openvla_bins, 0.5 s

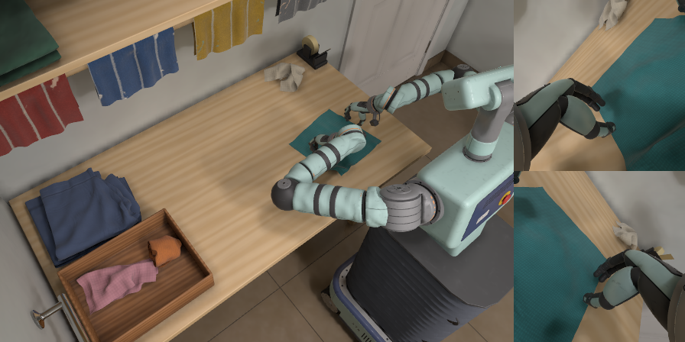R 358 -184 1594, -2 56 83, -74 -56 36, 32, tips 12 18 104, 17 62 106, 3 62 106. L 226 -64 1511, -2 56 83, 73 57 -37, 31, tips 13 -17 104, 18 -61 105, 3 -62 106. Base. Camera 2052, 2 -56 -83

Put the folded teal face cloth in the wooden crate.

127 129 130 128 128 128 101 128 128 128 128 128 128 128 128 128 127 128 130 129 126 127 100 128 128 128 128 128 128 128 128 128 128 128 128
